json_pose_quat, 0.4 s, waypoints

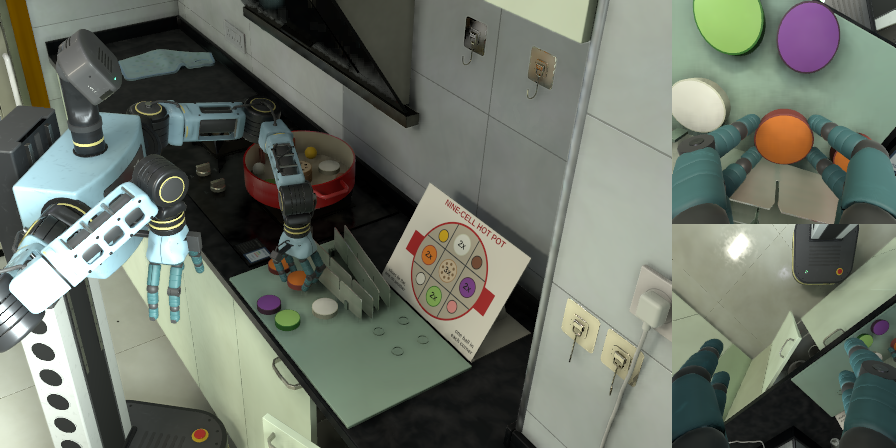R 329 -292 338, 0 0 -100, 0 100 0, 112, tips 19 -66 131, 19 66 131, -19 66 131, -19 -66 131. L 445 124 46, 1 0 -100, -90 43 0, 44, tips 19 30 131, 19 -30 131, -19 -30 131, -19 30 131. Base. Camera 784 -1273 1213, -14 80 -58, 98 18 0
{"right": {"position": [0.329, -0.292, 0.338], "rotation": [0.000, 0.000, -1.000, -0.002], "gripper": 0.112, "thumb": [0.019, -0.066, 0.131], "index": [0.019, 0.066, 0.131], "middle": [-0.019, 0.066, 0.131], "ring": [-0.019, -0.066, 0.131]}, "left": {"position": [0.445, 0.124, 0.046], "rotation": [0.002, -0.536, 0.844, -0.002], "gripper": 0.044, "thumb": [0.019, 0.030, 0.131], "index": [0.019, -0.030, 0.131], "middle": [-0.019, -0.030, 0.131], "ring": [-0.019, 0.030, 0.131]}, "base": [0.000, 0.000, 0.000]}

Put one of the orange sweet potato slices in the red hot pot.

{"right": {"position": [0.328, -0.292, 0.338]}, "left": {"position": [0.405, 0.252, 0.149], "rotation": [0.000, -0.665, 0.747, 0.006], "gripper": 0.029, "thumb": [0.019, 0.027, 0.131], "index": [0.019, -0.028, 0.131], "middle": [-0.019, -0.026, 0.131], "ring": [-0.019, 0.028, 0.131]}}
